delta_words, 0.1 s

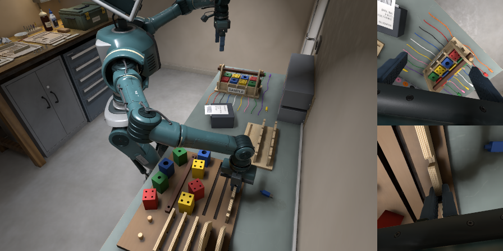R 146 711 482, 0 100 -1, 93 0 -36, 9. L 142 436 1148, 0 100 0, -8 0 100, 110. Base. Camera 1599, -2 65 76, 100 3 0

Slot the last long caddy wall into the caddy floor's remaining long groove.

R up 7 tipaway 0 close 9 B500500500
